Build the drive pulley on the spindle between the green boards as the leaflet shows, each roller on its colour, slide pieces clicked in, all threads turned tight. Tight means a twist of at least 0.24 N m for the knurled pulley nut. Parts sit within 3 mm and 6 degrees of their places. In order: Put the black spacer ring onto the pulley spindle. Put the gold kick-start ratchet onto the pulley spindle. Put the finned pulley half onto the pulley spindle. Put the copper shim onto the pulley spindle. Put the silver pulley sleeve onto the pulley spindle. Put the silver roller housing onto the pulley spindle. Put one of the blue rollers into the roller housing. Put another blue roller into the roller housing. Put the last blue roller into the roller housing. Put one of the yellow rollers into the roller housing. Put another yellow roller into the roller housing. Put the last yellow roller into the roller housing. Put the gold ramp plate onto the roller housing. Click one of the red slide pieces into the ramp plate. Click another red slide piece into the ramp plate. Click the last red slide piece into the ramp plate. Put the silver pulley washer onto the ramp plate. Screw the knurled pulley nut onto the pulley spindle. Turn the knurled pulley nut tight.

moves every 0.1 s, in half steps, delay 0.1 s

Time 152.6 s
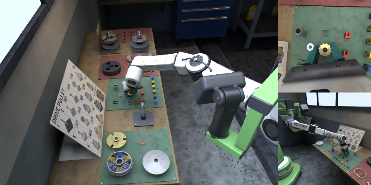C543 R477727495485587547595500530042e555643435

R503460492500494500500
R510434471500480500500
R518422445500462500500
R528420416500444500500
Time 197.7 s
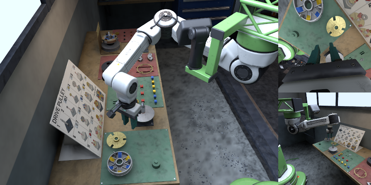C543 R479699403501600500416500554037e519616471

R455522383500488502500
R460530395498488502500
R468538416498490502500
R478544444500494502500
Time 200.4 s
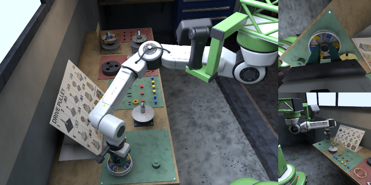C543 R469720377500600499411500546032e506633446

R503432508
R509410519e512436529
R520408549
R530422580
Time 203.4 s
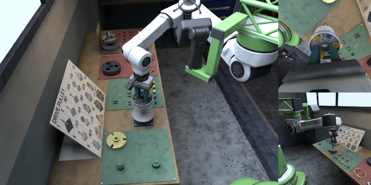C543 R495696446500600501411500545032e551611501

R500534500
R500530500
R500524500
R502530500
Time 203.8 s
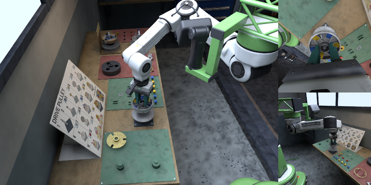C543 R495703446500600501411500545032e549615501

R502538500
R500534500
R500522498
R500508498
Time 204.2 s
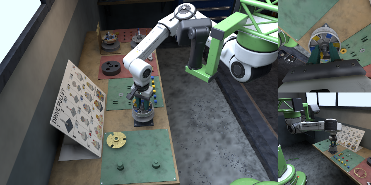C543 R495710446500600501411500545032e548620501

hold
hold
R500500500500500500510
R500500500500500500508
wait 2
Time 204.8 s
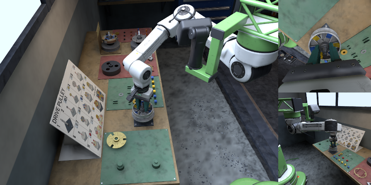C543 R495711446500600501411500545032e548620501

hold
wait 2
R502498500
hold
hold
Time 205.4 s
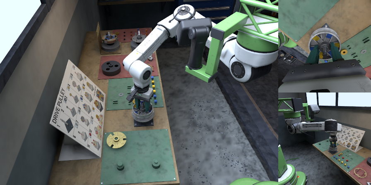C543 R496711446500600501411500545040e548620501

hold
R500486500
R500468500
R502450504498498500500
R507440510496494500500
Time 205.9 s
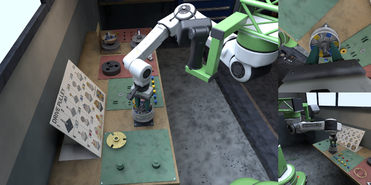C543 R495708446500600501411500545040e548618501

R520446529488482505500
R534460548481472507500
R547482565475464508500
R551500570472458506486
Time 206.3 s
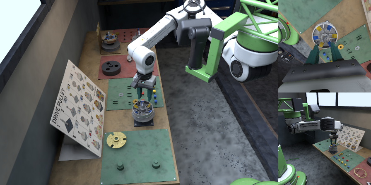C543 R499697452497600492406500534040e562615507

R551524570472458504500
R547546563474462504500
R536570545480472502500
R524582530488482501500
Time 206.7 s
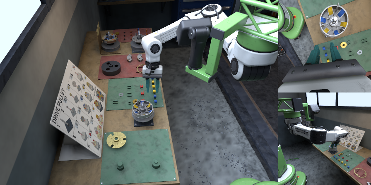C543 R511703467499595470400500503027e587632515

R513578515494490500500
R507566508498496500500
R502546502
R500526500
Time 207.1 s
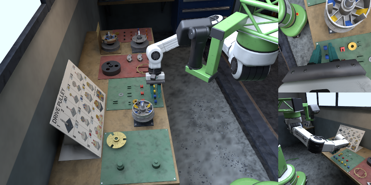C543 R513719471501594466400500496026e588642514

R500510500
hold
R500500500
hold
hold
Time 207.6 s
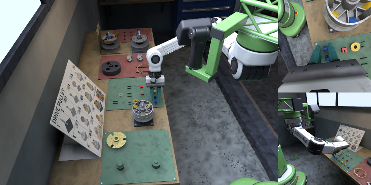C543 R513721471501594466400500496026e588643514

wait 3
R502508500
R502518502498498500482
R502520502
R502514500
R500508500
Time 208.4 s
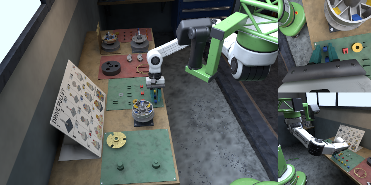C543 R513724471502594465400500496026e588645514

hold
hold
hold
hold
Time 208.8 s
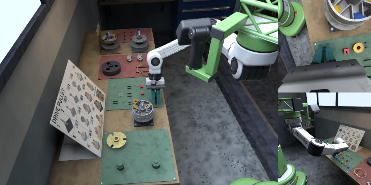C543 R513725471502594465400500496013e588645514

hold
R500484498
R500466498500502500500
R496436494500506500500
R489414487500512500500
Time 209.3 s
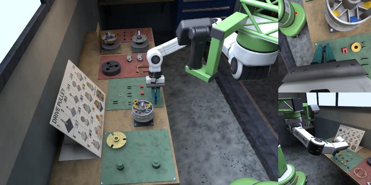C543 R513720471501594466400500497013e588643514

R476402472500526498500
R463404457500542498500
R449416440500560498500
R438432426498572498500e451432492
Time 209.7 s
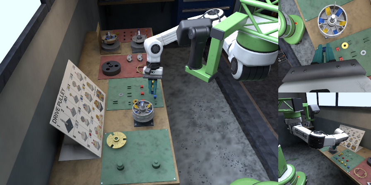C543 R506699462492594467404501527013e584629514

R434452423498576498500e433434483
R434472425498576498500
R443496434498566500500
R456516447498554500500
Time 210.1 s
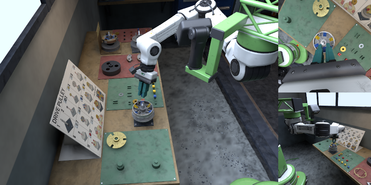C543 R492692446478594474430503571013e569616510

R472538468498536500500
R485550483500520500500
R496542494
R500526498
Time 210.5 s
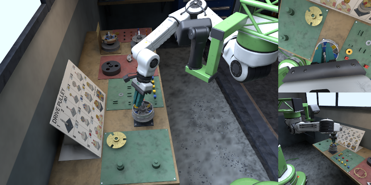C543 R488701441473594478444503583013e561617507

R500512500
hold
hold
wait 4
R500506502
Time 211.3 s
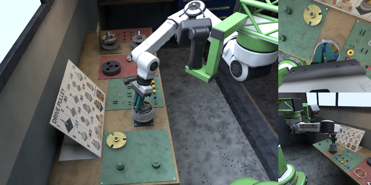C543 R488703441473594478444503583013e560618507

R500514502
R500518500
R500518498
R502516498
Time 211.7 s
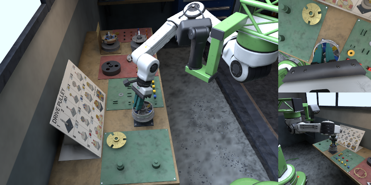C543 R488706441473594478444503583013e560621507

R502514498
R502510500
R500510500500502500500
R498510502500508500500
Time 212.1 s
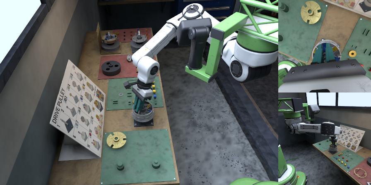C543 R488708441473594478444503583013e559622507

R498508504500510500500
R498504502500508500500
hold
R500500500
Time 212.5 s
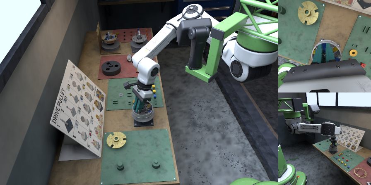C543 R488710442472594480449503586013e559622507

hold
R500498500500500500510
R500498500500500500504
hold
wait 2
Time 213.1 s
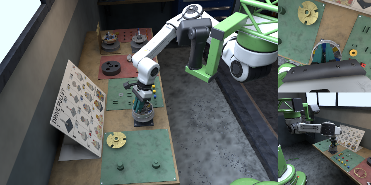C543 R488710442472594480449503586017e559622507

hold
hold
hold
hold
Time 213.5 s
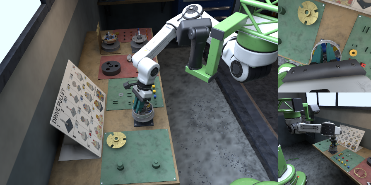C543 R488710442472594480449503586017e559622507

R502484500
R502462500500498500500
R502434506500496500500
R509420513500490500500
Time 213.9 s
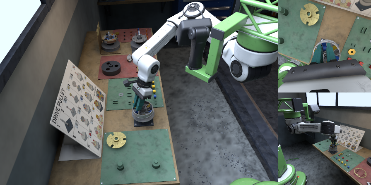C543 R488702442473594479448503585017e561618507

R523432534500472500500
R536462555500454500500
R548500577500438502500e593580535
R557530590502428502500e593620531
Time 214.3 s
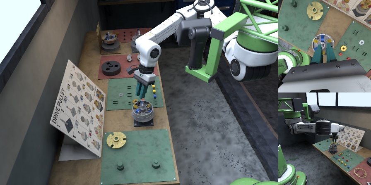C543 R495693453479594473425502566017e576621512

R563552596502426502500e579608516
R561560594500426502509
R557570586500432502500
R550576572500442500500
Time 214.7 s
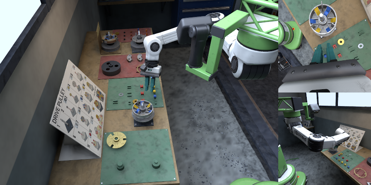C543 R507706473494594466402500519017e590639515

R536570551502458500500
R523566534502472500500
R511550517502486500500
R504534506
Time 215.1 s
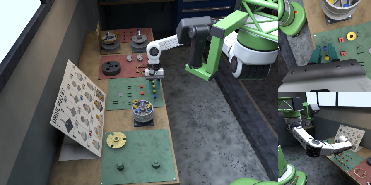C543 R513719481501594465400500496026e592646514

R500516502
R500506500500500500500
hold
R500498500
hold
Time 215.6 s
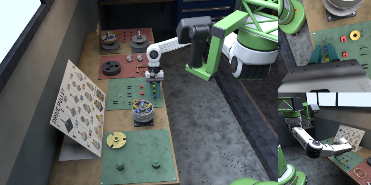C543 R513721481502594466400500496026e591647513

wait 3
R500508500
R500518500500500502481
R500520498
R502514500
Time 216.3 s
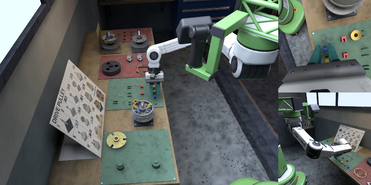C543 R513724481501594466400499496026e591649513

R502508500
hold
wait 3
R500488500
R500468498502498498500
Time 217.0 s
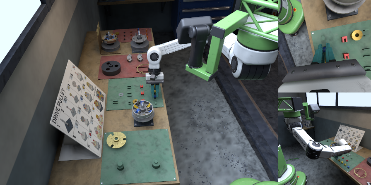C543 R513725481500594466400499496013e592650513

R499436492500494500500
R497412484500486500500
R493402464500472498500
R486408441500456498500
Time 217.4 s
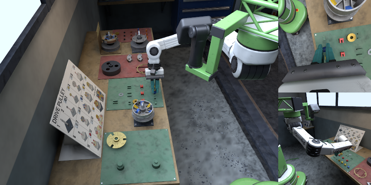C543 R513713480502594466400499492013e591643514

R480430417500438498500
R477454401500426498500
R476476397502420496500
R477488403502424498500
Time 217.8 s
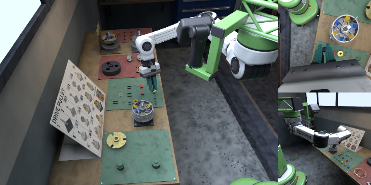C543 R508697461520594472417501445013e568633511

R478496415502434498500
R481502431502446498500
R486514453500462500500
R492526471500476500500
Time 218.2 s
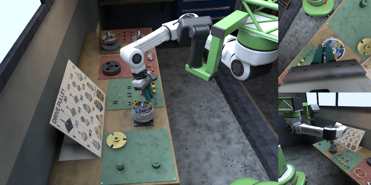C543 R504697444531594486450503414013e550632503

R497530486500488500500
R498524494
R500512500
hold
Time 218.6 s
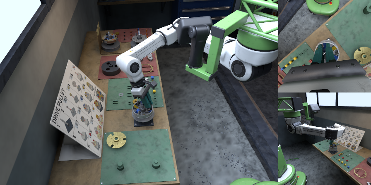C543 R503702442532594488457503410013e547635501

hold
hold
R500500500
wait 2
R500504500
R500510502
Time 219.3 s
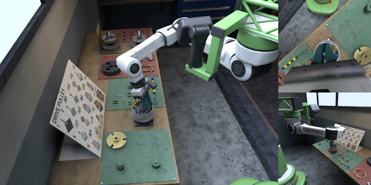C543 R503703442532594488456503410013e547635501

R500516502
R500516502
R500516502
R500514502
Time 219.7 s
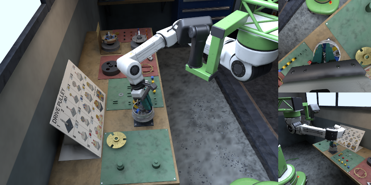C543 R503706442532594488456503410013e547637501

R500512500
R500510498
R500510496500506500500
R498508496500512500500
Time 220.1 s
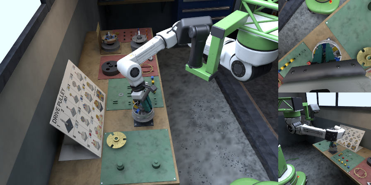C543 R503709442532594488456503410013e547639501

R498504496
hold
hold
hold
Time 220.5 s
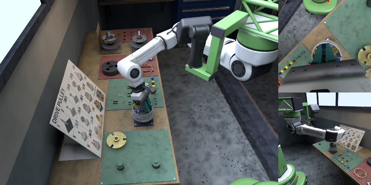C543 R503710441531594486452504413013e547639501

R502500500500500500510
R502500500500500500504
hold
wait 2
R500498500
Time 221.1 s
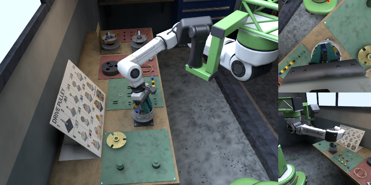C543 R503710441531594486452503413021e547639501

hold
hold
hold
R500482500
R500462500500502500500
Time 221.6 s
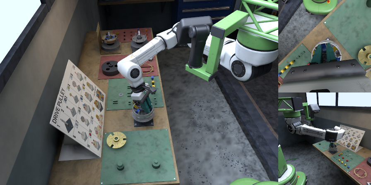C543 R503709441531594486452504413017e547639501

R501438508500504502500
R502428524502508506500
R504440556507520512500
R509466588511532517500
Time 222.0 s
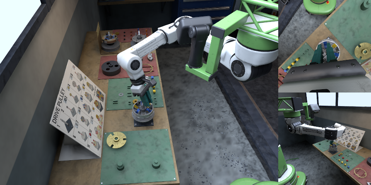C543 R503698444529595486449503414017e550633503

R511496614516538521500
R509518626520542523509
R512532629522544520500
R512534631524546520500
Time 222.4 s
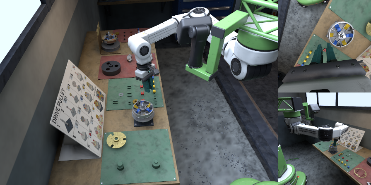C543 R505697469509599493425502434017e574627512

R512536631525544518500
R514536631527544516500
R516536631529544514500
R516536631529544512500
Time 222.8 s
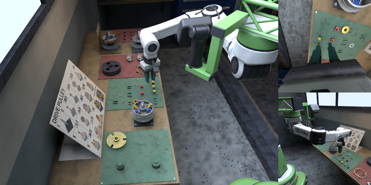C543 R507704494498600507409501458026e584627514

R515538623527540508500
R516542609525536506500
R512546581520528504500
R508548554514518501500
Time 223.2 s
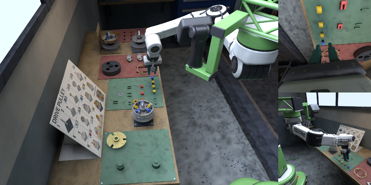C543 R510713522497596529401500490026e589629515

R502542528508508499500
R501530510504504500500
R500514500
hold
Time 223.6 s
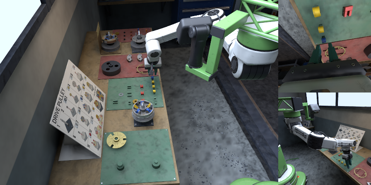C543 R511721528499594534400500497026e587633515

hold
hold
R500500500
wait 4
R500508500
R500516500500498500482
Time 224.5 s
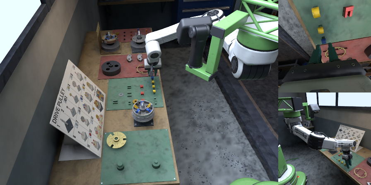C543 R511721527499594534400500496026e587633515

R500518500
R500514500
R500508500
hold
